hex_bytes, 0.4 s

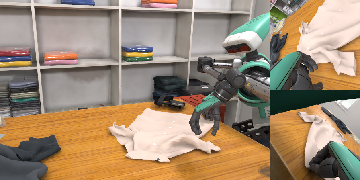R 396 464 1139, -13 98 -12, -71 -17 -68, 0, tips 15 44 124, 21 51 126, 4 44 124, -13 47 122, -28 49 109. L 267 379 803, 4 98 -22, 84 -15 -52, 36, tips 15 -21 124, 21 -72 125, 4 -72 125, -13 -73 122, -27 -75 109. Camera 484, 0 27 96, 100 -1 0

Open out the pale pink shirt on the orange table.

7FF800800800800800FFF8008008008008008008008008008008008008008008009348338AD9447E7B1E9FD800800800800800800800800800800800800800800800
